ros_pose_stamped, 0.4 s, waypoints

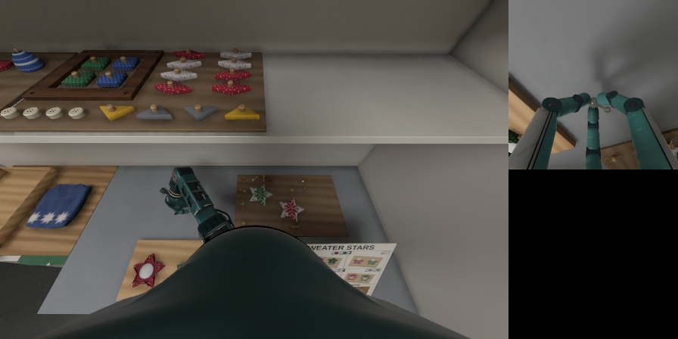R 400 314 49, -4 -8 -100, 56 -83 5, 13, tips 0 -14 152, 13 8 152, -13 8 152. Base. Camera 102 1 832, 56 0 -83, 1 -100 0
pose: {position: {x: 0.4004, y: 0.3144, z: 0.0490}, orientation: {x: 0.956, y: 0.290, z: -0.029, w: 0.035}}
gripper: {position: 0.0132}
thumb: {thumb_x: 0.0000, thumb_y: -0.0144, thumb_z: 0.1522}
index: {index_x: 0.0132, index_y: 0.0076, index_z: 0.1520}
middle: {middle_x: -0.0130, middle_y: 0.0075, middle_z: 0.1518}
base: {forward: 0.0000, left: 0.0000, turn_left: 0.000}

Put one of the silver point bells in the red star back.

pose: {position: {x: 0.2857, y: 0.4076, z: 0.0600}, orientation: {x: 0.929, y: 0.369, z: -0.021, w: 0.030}}
gripper: {position: 0.0000}
thumb: {thumb_x: 0.0000, thumb_y: -0.0094, thumb_z: 0.1502}
index: {index_x: 0.0075, index_y: 0.0040, index_z: 0.1493}
middle: {middle_x: -0.0091, middle_y: 0.0035, middle_z: 0.1498}
